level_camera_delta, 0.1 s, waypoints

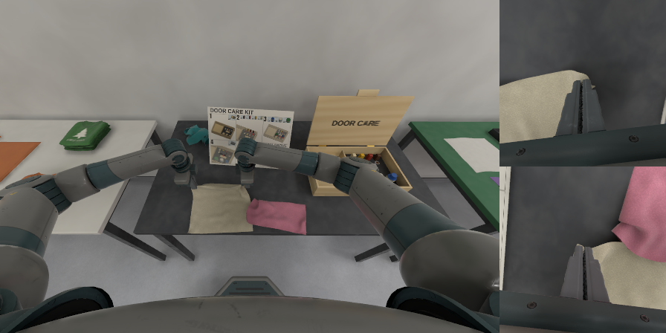R -11 701 438, 0 100 9, 2 9 -100, 2. L -255 701 432, 0 100 9, -3 -9 100, 2. Base. Head 0 52. Camera 771, 0 79 61, 100 0 0

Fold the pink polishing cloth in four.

R501473462519500500501 L502473463519501501501 B500500500 E501500
